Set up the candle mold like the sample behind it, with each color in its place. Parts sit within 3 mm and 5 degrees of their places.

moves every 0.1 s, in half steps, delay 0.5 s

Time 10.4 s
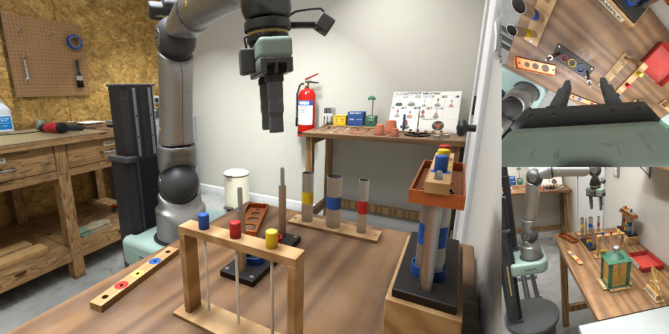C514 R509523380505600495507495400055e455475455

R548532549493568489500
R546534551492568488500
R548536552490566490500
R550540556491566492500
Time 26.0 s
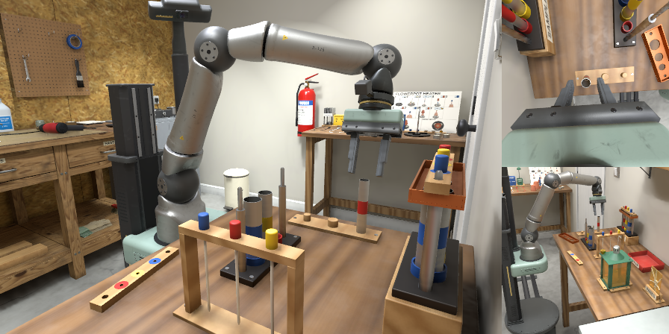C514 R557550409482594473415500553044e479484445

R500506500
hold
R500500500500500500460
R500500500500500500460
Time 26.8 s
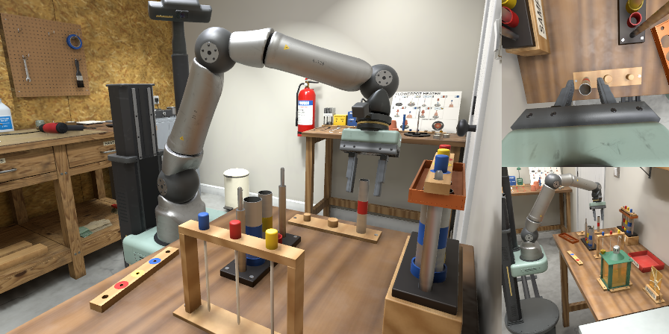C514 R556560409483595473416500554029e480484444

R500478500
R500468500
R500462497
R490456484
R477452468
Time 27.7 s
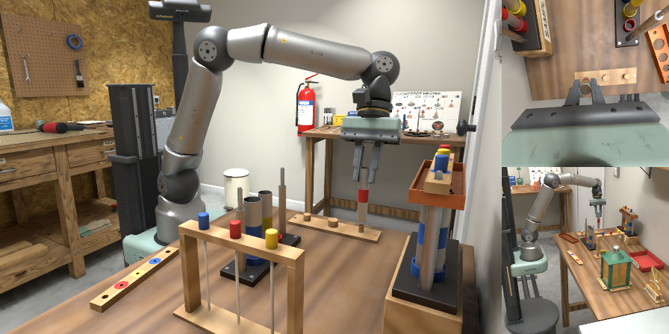C514 R556552408483595473415500553019e479483445

R415490462
R410506478
R409524495
R413538509
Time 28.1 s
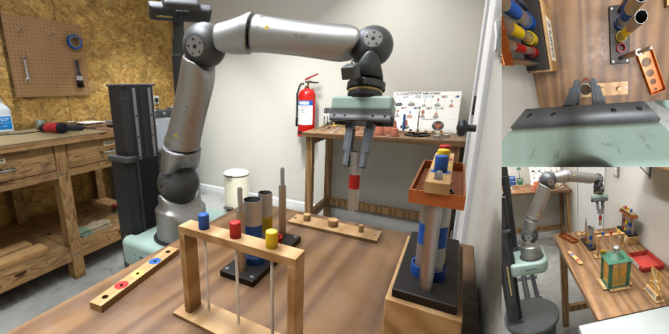C514 R544541396483595473416500554019e471480447

R425544519
R439544525
R457534522
R475522515
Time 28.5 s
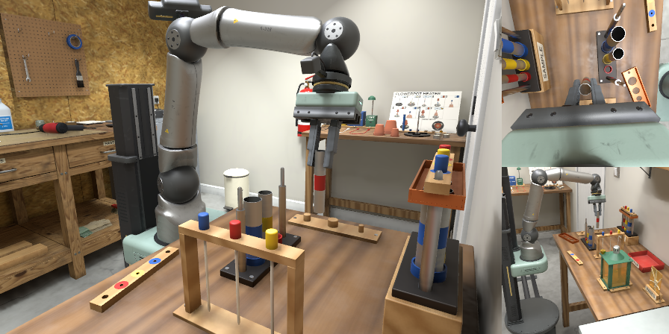C514 R524542391483595473415500553019e459476456

R489514507
R496510502
hold
hold
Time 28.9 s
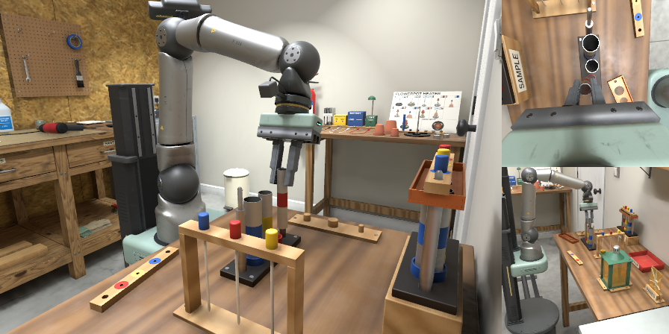C514 R511551395483595473415500553019e453474464

hold
R501506498
R500512500497500500500
R502520501
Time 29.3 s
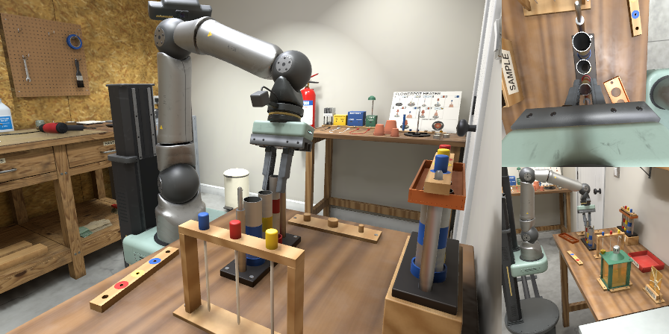C514 R509554396483595473416500554019e451474467

R502520501500500500500
R500516500
R500510500
hold
R500502500
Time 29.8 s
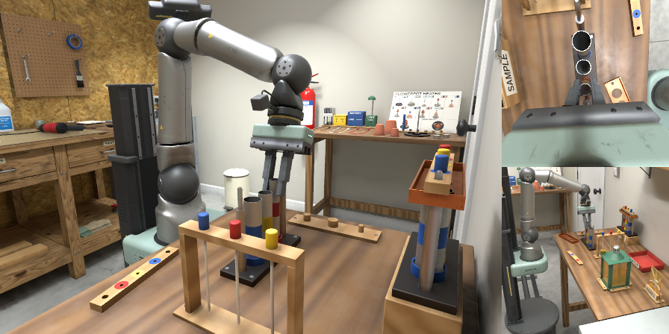C514 R509556396483594472416500554019e452474467

hold
hold
R500500500500500500513
hold
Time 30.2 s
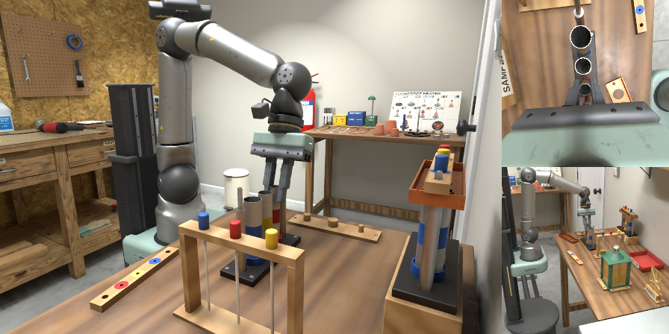C514 R509559396483595472416500554019e452474466

hold
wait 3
R500496500
R500476500
R500452500
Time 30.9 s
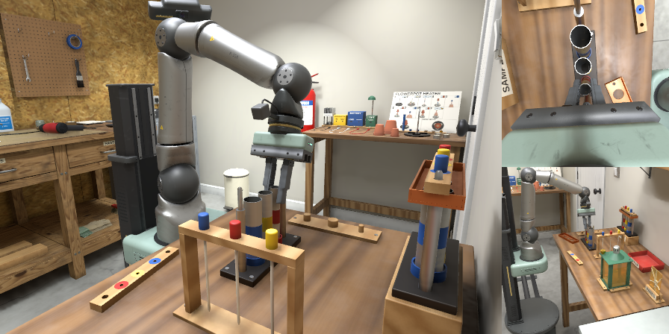C514 R509559396483595472416500554032e452474466

R499428504500496500500
R497416510500494500500
R486428533501488498500e477500551
R481450552503484500500
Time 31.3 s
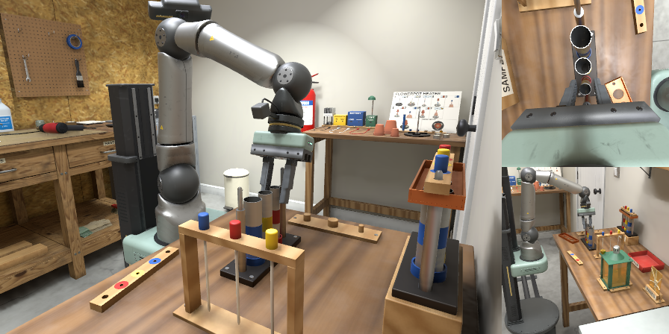C514 R509557396482594472416500554032e452474466

R487474538500488500500
R496494512e483500502
Re487498481
hold
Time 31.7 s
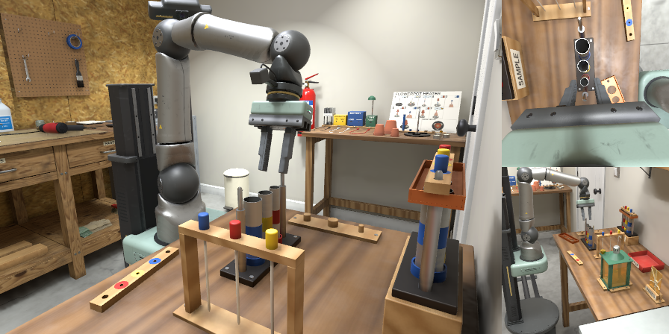C514 R508542398484595472414500550032e449474470

Re493500484
hold
Re491500485
hold
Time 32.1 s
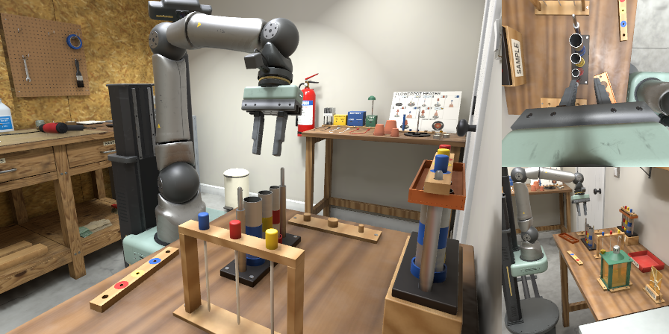C514 R506537404486595471410501544032e444474478

Re493500484
Re490500481
hold
Re493500484
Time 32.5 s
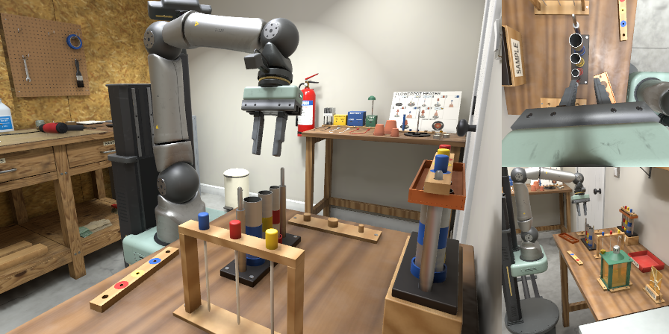C514 R506537404486595471410500544032e441474475

hold
R496506515500496500540e478502490
R481518552503484500540
R471534577504474498537
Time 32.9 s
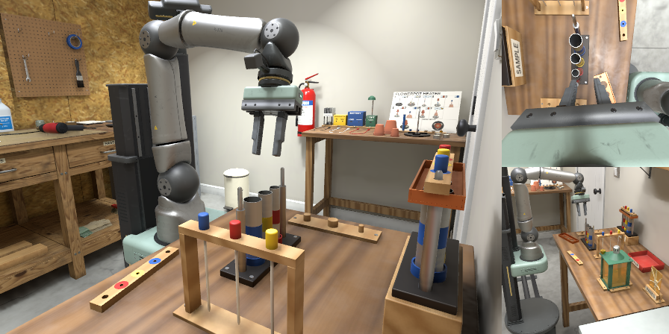C514 R506537404486595471410500544032e440474472

R471556580503474500500
R477576566503476500500e446514503
R482590550503482500500e460510486
R487594536503488500500e485504483
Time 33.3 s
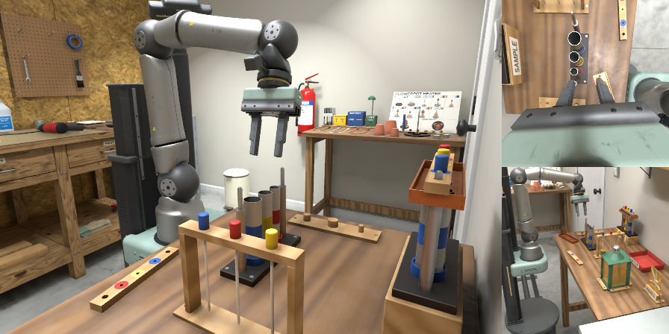C514 R505539407487595471409500542056e437474470

R493594525
R495584516
R498562506
R499536502
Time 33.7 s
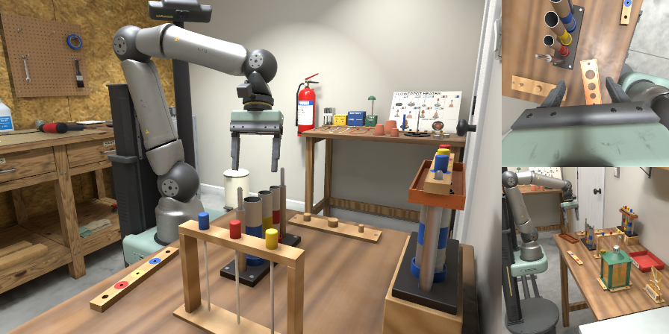C514 R499552423493595471403500524077e422477473

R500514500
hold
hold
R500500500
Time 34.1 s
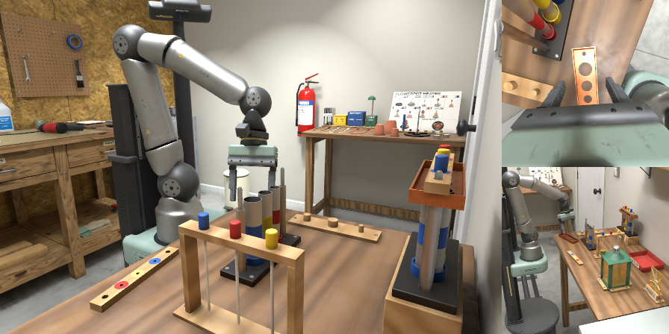C514 R498573428494596472402500520077e425476470

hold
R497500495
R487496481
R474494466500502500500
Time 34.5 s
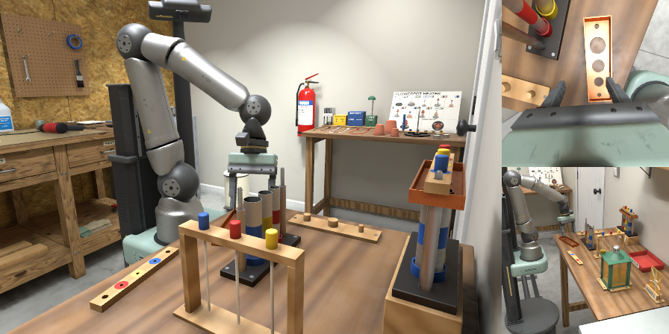C514 R498575428494596472402500520077e426476470

R460492447
R452494435498502499500
R452498435
R462502446499502502500
R475508464
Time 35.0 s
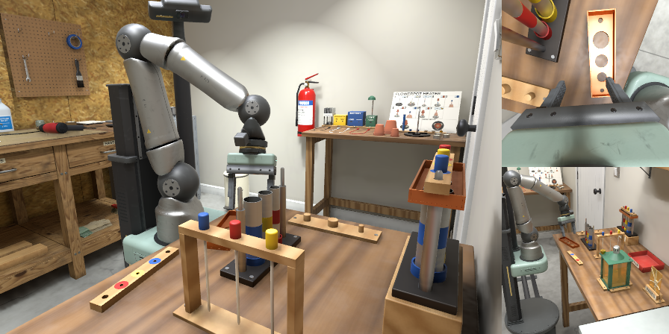C514 R497575426494596472402500520077e425476470

R487510481
R493504492
hold
R500500500
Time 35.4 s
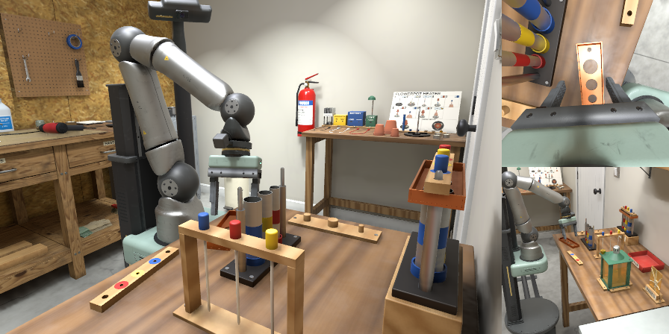C514 R487574413494596472402501522077e421477472

hold
R500506500
R501522496
R501534493
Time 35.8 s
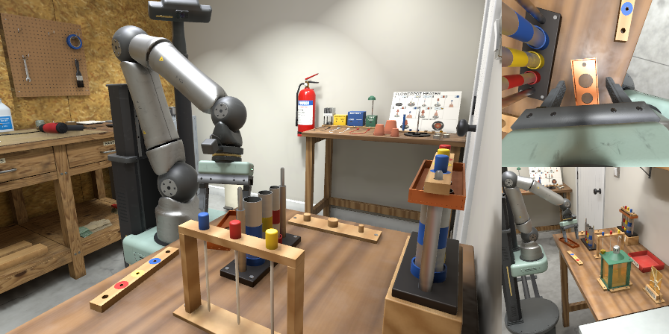C514 R483575408493596472403500522077e422477472

R498534496
R497524500
R500512500
hold
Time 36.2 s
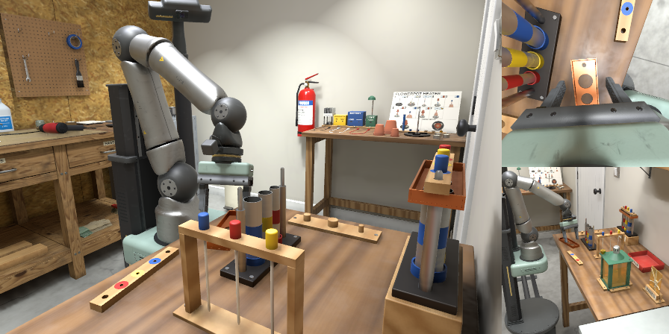C514 R483577408493596471403500522077e424477472

hold
R500500500500500500460
R500500500500500500460
R500500500500500500460
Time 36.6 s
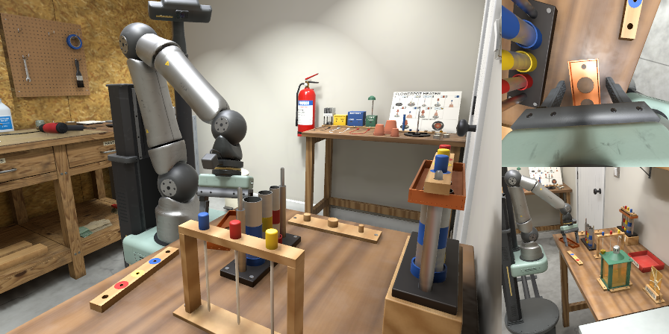C514 R483582407493596471403500523077e428476470

R500500500500500500490
R500500500500500500490
R500500500500500500490
Re508498509
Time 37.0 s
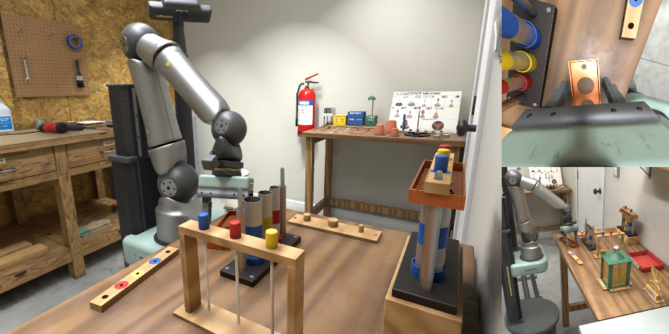C514 R483583407493596471403500523053e428476470

Re515498517
Re516498515
Re514498514
R500486500
R500462500500502500500
R503434497500506500500
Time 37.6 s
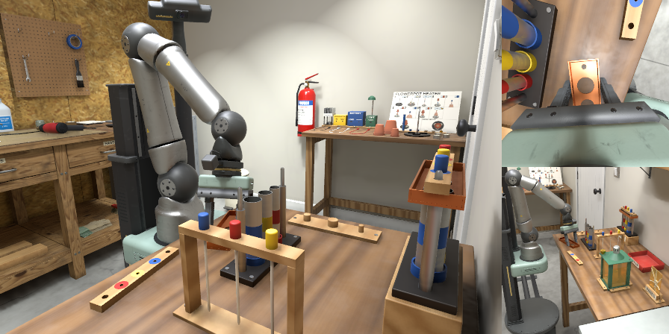C514 R483583407493596471403500523053e430475472

R505410494500510500500
R507400485500516500500e489504520
R512398476500518500500
R521404465500520500500
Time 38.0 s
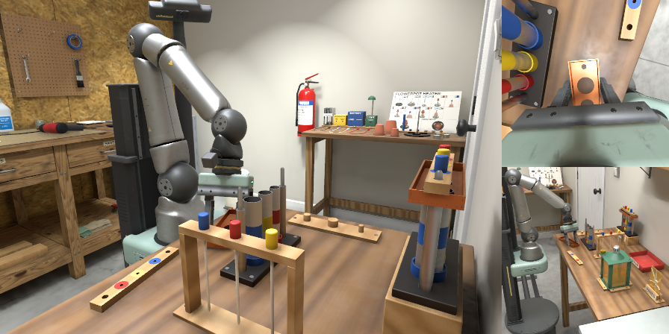C514 R483579407493596471403500523053e429476475

R524408455500520500500
R533418444500520500500
R537430435500520500500
R541452428500516500500
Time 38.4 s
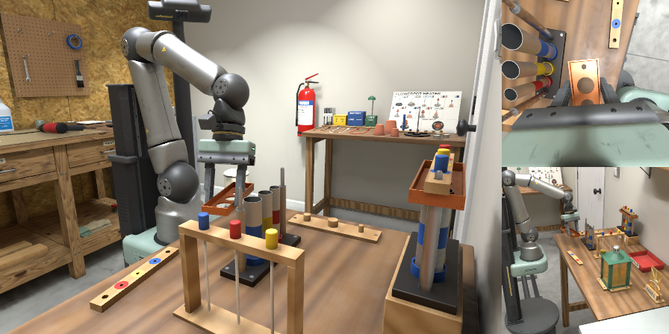C514 R485558404490596472406500533053e426477479

R541474428500512500500
R534498442500508500500
R519516467500504500500
R506520487498502499500
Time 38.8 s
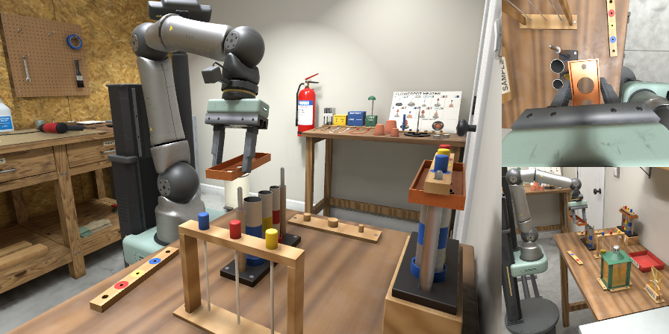C514 R490541394487596474411500546053e433475475

R501514496
R500508500
hold
hold
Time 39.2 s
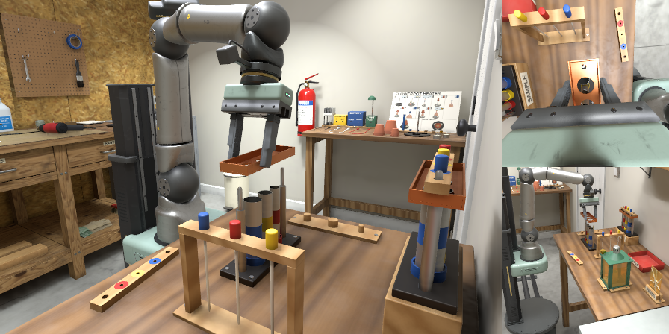C514 R498538380484596476415499553053e450474463

hold
R500506500
R500512500
R500522500
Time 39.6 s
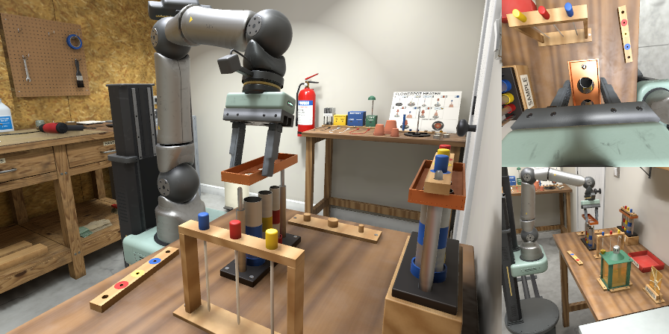C514 R498540379485596475416500554053e450474463

R500530500
R500534500
R500530500
R499524502
R500516503
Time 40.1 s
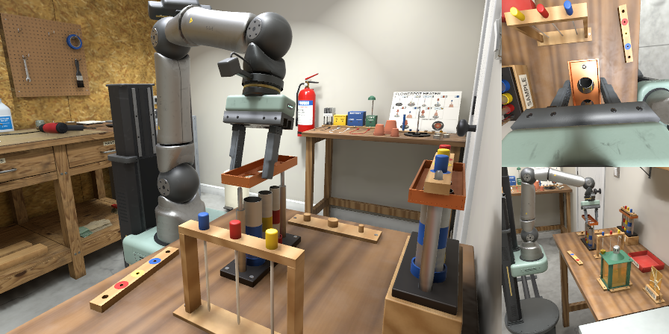C514 R498542379485596475416500554053e450474463

R502512501
R500510500
hold
R500500500
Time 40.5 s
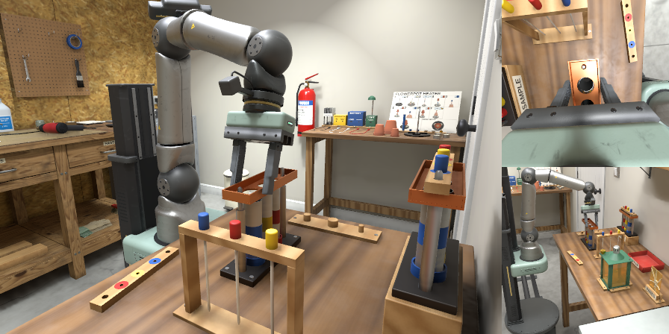C514 R498549379485596475416500554053e452474462

hold
hold
R500500500500500500512
hold
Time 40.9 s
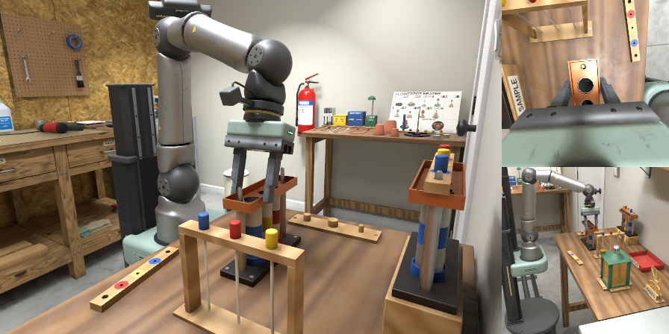C514 R498552379485596475416500554053e452474462

hold
hold
R500496500
R500474500
R497450500
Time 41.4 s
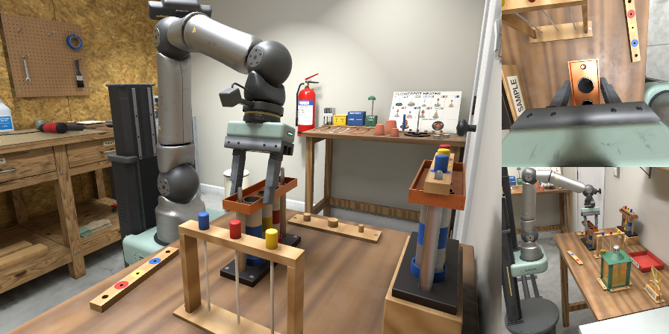C514 R498552379485596475416500554065e452474462

R486434499500498500500
R470434496500496500482
R442460492500496500500
R418494490499494502500
R406528488499494502500
